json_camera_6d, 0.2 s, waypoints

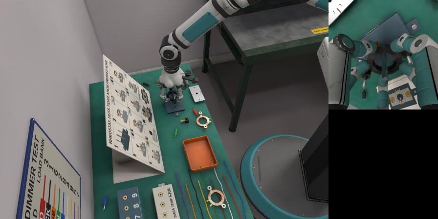R 39 -67 1098, 7 62 78, -97 21 -8, 49, tips 0 -30 146, 30 -10 146, 20 27 146, -20 27 146, -29 -9 146. Camera 884, -7 -62 -78
{"arm": {"position": [0.039, -0.067, 1.098], "rotation": [0.212, 0.758, -0.617, -0.975, 0.209, -0.078], "gripper": 0.049, "thumb": [0.000, -0.030, 0.146], "index": [0.030, -0.010, 0.146], "middle": [0.020, 0.027, 0.146], "ring": [-0.020, 0.027, 0.146], "little": [-0.029, -0.009, 0.146]}}

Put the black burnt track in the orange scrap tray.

{"arm": {"position": [0.037, -0.080, 1.081], "rotation": [0.213, 0.758, -0.617, -0.975, 0.211, -0.077], "gripper": 0.034, "thumb": [0.000, -0.019, 0.141], "index": [0.014, -0.004, 0.140], "middle": [0.010, 0.014, 0.140], "ring": [-0.010, 0.013, 0.140], "little": [-0.011, -0.004, 0.139]}}
